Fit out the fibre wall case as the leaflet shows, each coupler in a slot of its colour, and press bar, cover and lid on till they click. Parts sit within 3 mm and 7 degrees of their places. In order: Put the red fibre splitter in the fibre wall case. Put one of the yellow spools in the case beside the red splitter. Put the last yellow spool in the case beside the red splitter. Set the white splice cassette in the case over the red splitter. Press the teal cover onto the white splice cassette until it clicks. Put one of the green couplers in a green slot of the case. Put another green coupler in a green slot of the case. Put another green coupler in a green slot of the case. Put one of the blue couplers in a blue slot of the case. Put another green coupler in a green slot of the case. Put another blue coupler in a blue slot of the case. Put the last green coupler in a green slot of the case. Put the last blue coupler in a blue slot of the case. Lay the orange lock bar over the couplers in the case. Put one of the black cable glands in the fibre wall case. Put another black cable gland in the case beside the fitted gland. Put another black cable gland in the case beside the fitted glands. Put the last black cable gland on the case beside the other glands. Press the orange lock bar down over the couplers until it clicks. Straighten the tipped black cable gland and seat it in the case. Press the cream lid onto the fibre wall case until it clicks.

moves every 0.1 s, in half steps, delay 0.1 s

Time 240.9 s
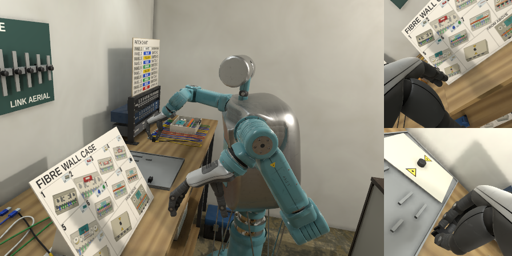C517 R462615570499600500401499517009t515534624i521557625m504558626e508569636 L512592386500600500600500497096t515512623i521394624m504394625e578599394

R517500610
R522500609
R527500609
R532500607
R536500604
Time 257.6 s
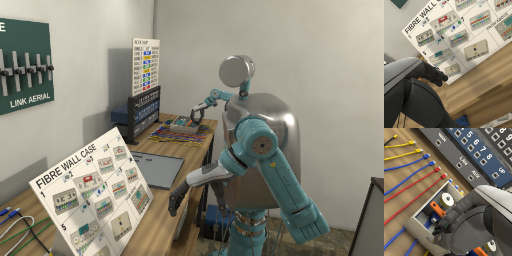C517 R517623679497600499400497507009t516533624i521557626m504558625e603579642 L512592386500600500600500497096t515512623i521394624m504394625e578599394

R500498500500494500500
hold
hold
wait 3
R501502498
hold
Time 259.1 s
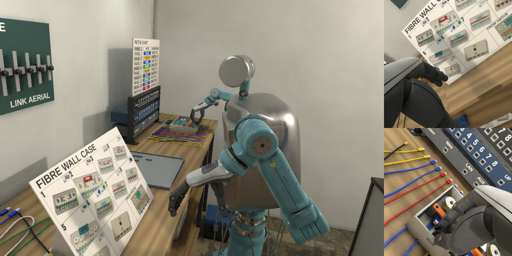C517 R517624678496600497400496499009t515533624i521556625m504558625e602580643 L512592386500600500600500498096t515512623i521394624m504394625e578599394

R500526500
R500524500e498512499
R500528500
R502528501
hold
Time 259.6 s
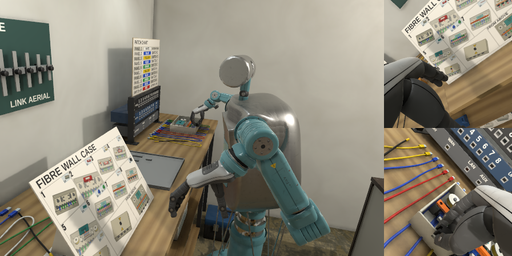C517 R517627678496600498400496500009t515533624i521556625m504558625e602582643 L512592386500600500600500497096t515512623i521394624m504394625e578599394

hold
R503504499500502500500
R504492497501504503500
R504482497503506504500
R504474497502506505500
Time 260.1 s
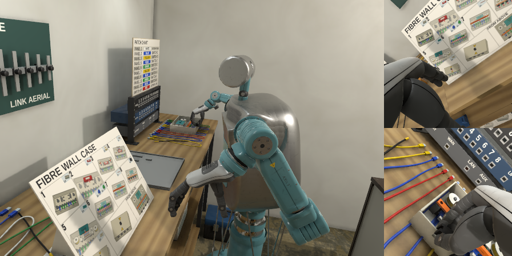C517 R518627678495600498400495501009t515533624i521556625m504558625e603582642 L512592386500600500600500498096t515512623i521394624m504394625e578599394

R501482498
hold
hold
hold
R500510500498502499500
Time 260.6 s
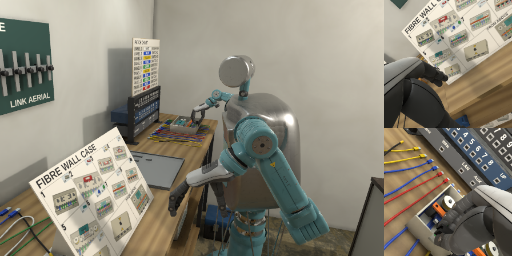C517 R518624678492600499400492504009t515533624i521556625m504558625e605581641 L512592386500600500600500497096t515512623i521394624m504394625e578599394

R499520502496502498500
R499524502496502498500
R498524499496502498500
R500522500
R500524500
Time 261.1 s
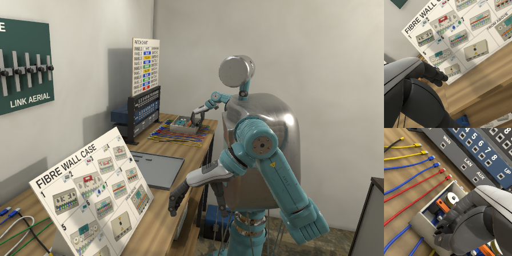C517 R518628678493600497400494506009t514533624i521556625m504558625e604582642 L512592386500600500600500497096t515512623i521394624m504394625e578599394

hold
hold
Ri500492497m500495497
Rt502507498i500493498m500498499
hold
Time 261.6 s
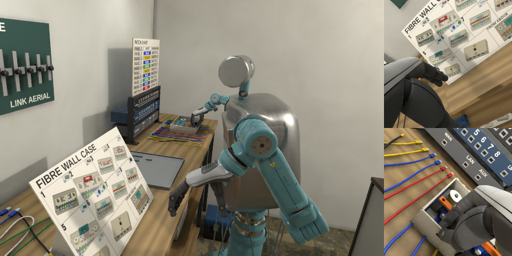C517 R517631678494600496400494506000t514545621i521552624m504554624e603582642 L512592386500600500600500498096t515512623i521394624m504394625e578599394

R504502497t502503499i499494498m500500501
Rt501494501i500502499m500504501
Rt501485503i500510501m500509501
Rt501483503i500513501m500510501
Rt501485503i500512501
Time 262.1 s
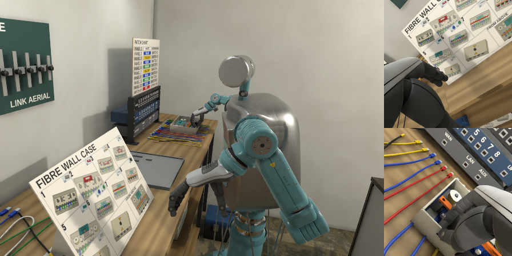C517 R518631678494600496400494506007t515537623i521558625m504560625e604582641 L512592386500600500600500497096t515512623i521394624m504394625e578599394

Rt500493501i500505500
Rt500498500
hold
R500492500i500501500m500502500
R500480500t500499500
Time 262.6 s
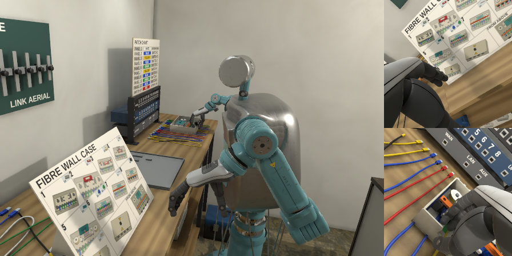C517 R518631678494600496400494506022t515528624i521566625m504565625e604582641 L512592386500600500600500498096t515512623i521394624m504394625e578599394

R498464504501502498500m500501500e495494504
R494452511502506496500
R488454523503510495500
R481470537503514495500
R476484546503514495500
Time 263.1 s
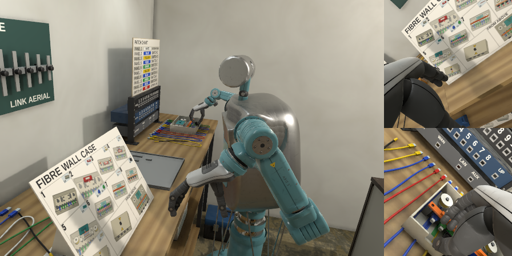C517 R517622680496600498401496509024t515527624i521567625m504566625e602579643 L512592386500600500600500498096t515512623i521394624m504394625e578599394

R478492543503512495500
R485496528503508495500
hold
R498500504
hold
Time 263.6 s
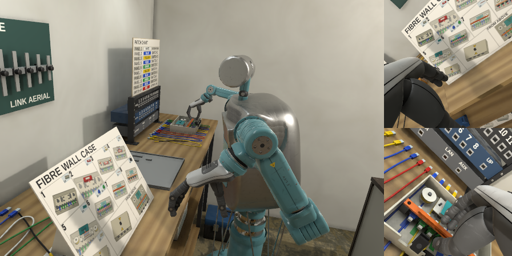C517 R512619689500600500402500518025t515527624i521567625m504566625e595576647 L512592386500600500600500498096t515512623i521394624m504394625e578599394

R500500500
R499502502
R486506513
R471512525
R467526533
R472536528
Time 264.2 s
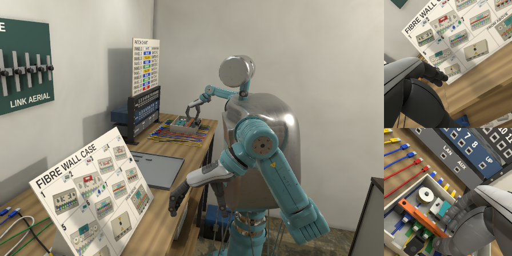C517 R510621692500600500402500518025t515527624i521567625m504566625e592576649 L512592386500600500600500498096t515512623i521394624m504394625e578599394

R483538516
R493532505
R499518502
hold
hold
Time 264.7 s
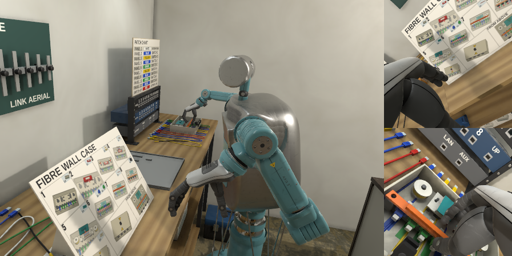C517 R505629695500600500402500518025t515527624i521567625m504566625e587576651 L512592386500600500600500498096t515512623i521394624m504394625e578599394

Rt500502500i500498500m500497500
Rt500504500i500496500m500495500
Rt500504500i500496500m500495500
Rt500504500i500496500m500495500
Rt500503500i500496500m500495500
Rt500503500i500496500m500495500
